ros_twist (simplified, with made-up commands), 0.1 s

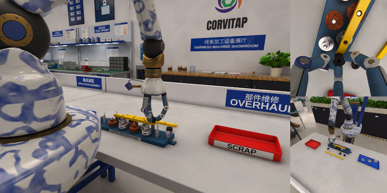R 439 -75 895, 1 -1 -100, 99 -15 1, 19, tips 0 -17 146, 15 9 146, -15 8 146. Base. Camera -94 -361 1111, 84 50 -22, 52 -86 0

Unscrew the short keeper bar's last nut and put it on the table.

twist: {linear: {x: 0.000, y: 0.000, z: 0.000}, angular: {x: 0.00, y: 0.03, z: 2.24}}
gripper: {position: 0.004}
thumb: {thumb_x: 0.000, thumb_y: 0.000, thumb_z: 0.000}
index: {index_x: 0.000, index_y: 0.000, index_z: 0.000}
middle: {middle_x: 0.000, middle_y: 0.000, middle_z: 0.000}
cmd_vel: {linear: {x: 0.000, y: 0.000}, angular: {z: 0.00}}
